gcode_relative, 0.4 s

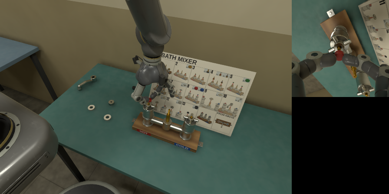R 495 -152 184, -1 0 -100, 91 -41 -1, 9, tips 0 -19 158, 30 108 170, 0 13 160, -30 97 175. Camera 72 -367 661, 62 34 -70, 49 -87 1

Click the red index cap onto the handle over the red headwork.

G91 G1 X0.3 Y1.9 Z-18.2 A0.0 B0.0 C0.0 S0.0
M100 (middle) 0.0 -1.1 0.0
M100 (ring) 0.0 -1.7 1.1
